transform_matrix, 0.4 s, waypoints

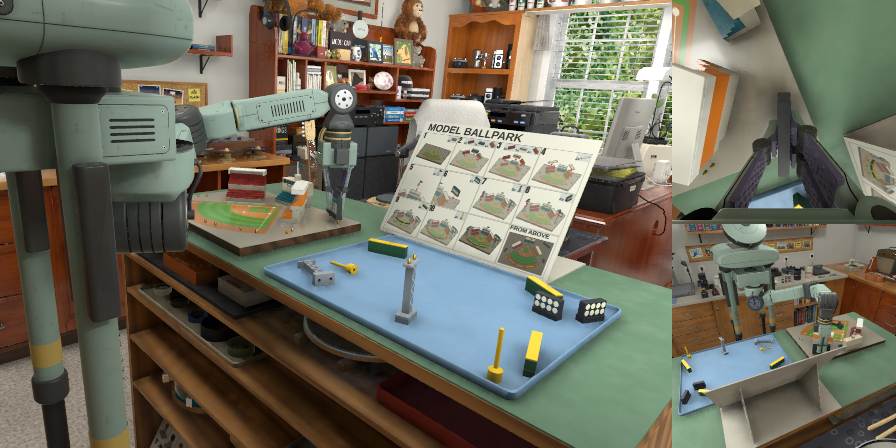R 753 159 66, 0 0 -100, 90 -44 0, 11. Base. Camera -66 -699 349, 67 69 -27, 73 -68 5
matrix: 0.439 0.898 0.002 0.753 0.898 -0.439 -0.001 0.159 0.000 0.002 -1.000 0.066; gripper: 0.011
base: 0.000 0.000 0.000

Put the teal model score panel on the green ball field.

matrix: 0.439 0.898 0.002 0.753 0.898 -0.439 -0.002 0.159 0.000 0.003 -1.000 0.057; gripper: 0.002
